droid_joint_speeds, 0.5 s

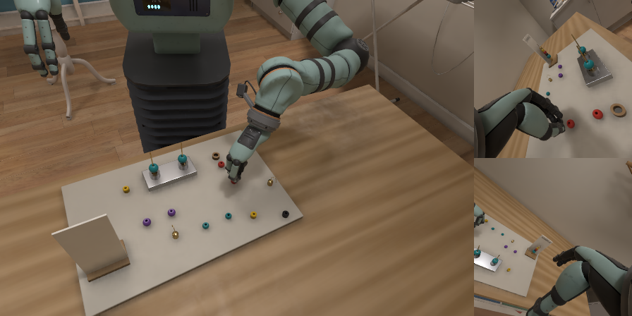R joints 106 78 -65 129 -130 105 -136, 435 -169 1135, 0 0 -100, 100 0 0, 81, tips 13 -10 103, 18 89 104, 3 90 105. L joints 54 50 -42 109 80 -80 42, 518 123 904, 0 0 -100, -77 64 0, 7, tips 12 -28 105, 20 -47 106, 6 -49 105. Torso joints 229. Camera 895 31 1401, -63 14 -76, 13 99 8

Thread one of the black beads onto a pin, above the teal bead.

[0.00, 0.00, 0.00, 0.00, 0.00, 0.00, 0.00, 0.00, 0.000, 0.000, 0.000, 0.000, 0.000, 0.000, 0.000, 0.000, 0.000, 0.46, -0.41, -0.23, -0.04, 0.00, -0.37, 0.62, 1.00, 0.000, 0.000, 0.000, 0.000, 0.000, 0.000, 0.000, 0.000, 0.000, 0.000]
